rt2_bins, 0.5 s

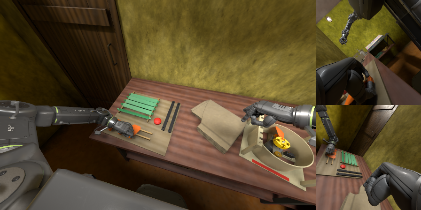R 416 -227 1082, 9 29 -95, 67 69 27, 0, tips 18 37 68, 14 40 105, 5 37 63, -9 34 55, -19 32 50. L 357 234 824, -5 -48 -88, 10 87 -48, 4, tips 14 -26 90, 15 -49 92, 5 -37 58, -8 -34 52, -17 -33 47. Base. Head 14 49. Camera 129 19 1413, 64 16 -75, 24 -97 0

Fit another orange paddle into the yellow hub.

0 128 128 128 128 128 128 255 128 128 128 128 128 128 128 128 128 128 128 128 128 128 128 131 114 170 142 125 128 255 128 128 128 129 129 127 128 128 125 128 128 126 128 128 126 128 128 128 128 128
